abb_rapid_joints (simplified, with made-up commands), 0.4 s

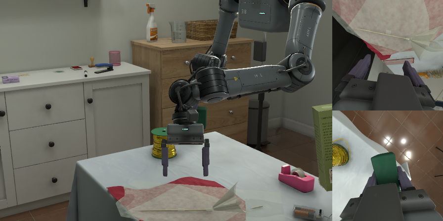R joints 6 15 -56 113 12 -103 74, 326 -31 845, 16 -9 -98, -49 -87 0, 52. L joints 29 33 -11 67 -47 -79 -66, 581 512 871, 17 45 -88, -94 35 0, 93. Torso joints 481. Base. Camera 978 1461 1333, -33 -90 -28, -94 34 -1
T_ROB_R: MoveAbsJ [6.2,14.7,-56.1,112.5,12.0,-103.4,74.4], v10, fine, tool0;
T_ROB_R: g_MoveTo 52.3;
T_ROB_L: MoveAbsJ [29.0,33.3,-10.9,67.2,-47.5,-78.7,-65.7], v10, fine, tool0;
T_ROB_L: g_MoveTo 93.4;
Set_torso [481.3];
Set_base [0.0,0.0,0.0];

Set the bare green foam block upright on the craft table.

T_ROB_R: MoveAbsJ [10.6,9.4,-69.1,108.0,12.1,-104.9,86.4], v300, fine, tool0;
T_ROB_R: g_MoveTo 49.9;
T_ROB_L: MoveAbsJ [29.0,33.2,-10.9,67.2,-47.5,-78.7,-65.7], v10, fine, tool0;
Set_base [0.0,-0.3,0.0];
